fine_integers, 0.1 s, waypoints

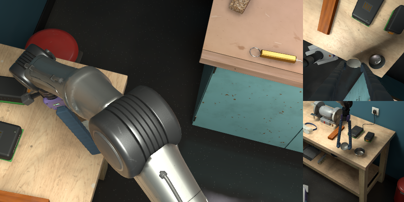R 812 -6 93, -14 -31 -94, 91 -41 -1, 81. Camera 265 291 1512, 34 -31 -89, -53 -85 10
81244,-577,9311,24548,15988,-4329,8068

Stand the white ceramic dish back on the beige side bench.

79783,422,7329,22518,14503,-7818,6598
